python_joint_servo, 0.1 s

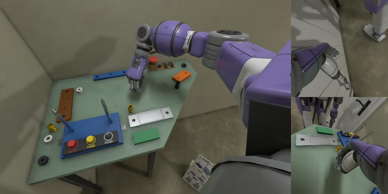R joints 89 55 -71 66 114 -88 -103, 485 -317 863, 1 0 -100, -34 94 0, 16, tips 15 33 124, 23 63 125, 6 64 125, -10 43 56. L joints 2 14 -7 37 -1 -15 10, -34 331 403, -62 17 -76, -78 -7 62, 96, tips 15 12 123, 21 -106 124, 4 -106 125, -13 -107 122. Torso joints 430. Base. Head -42 50. Camera 144 -52 1308, 48 -43 -77, -67 -74 0
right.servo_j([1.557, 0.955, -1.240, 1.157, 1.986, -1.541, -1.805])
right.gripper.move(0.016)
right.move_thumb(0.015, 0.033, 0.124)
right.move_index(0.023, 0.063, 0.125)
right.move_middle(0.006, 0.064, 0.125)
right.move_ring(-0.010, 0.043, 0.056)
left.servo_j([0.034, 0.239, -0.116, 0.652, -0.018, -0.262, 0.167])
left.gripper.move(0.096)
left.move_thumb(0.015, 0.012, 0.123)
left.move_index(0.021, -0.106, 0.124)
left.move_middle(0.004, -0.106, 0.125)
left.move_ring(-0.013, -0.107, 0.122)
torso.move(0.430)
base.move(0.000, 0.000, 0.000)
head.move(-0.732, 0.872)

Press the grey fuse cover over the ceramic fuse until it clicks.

right.servo_j([1.558, 0.953, -1.241, 1.153, 1.985, -1.543, -1.805])
right.gripper.move(0.001)
right.move_thumb(0.017, 0.050, 0.118)
right.move_index(0.022, 0.054, 0.122)
right.move_middle(0.006, 0.056, 0.121)
right.move_ring(-0.010, 0.044, 0.056)
left.servo_j([0.034, 0.239, -0.116, 0.653, -0.019, -0.263, 0.167])
base.move(-0.001, 0.001, -0.037)
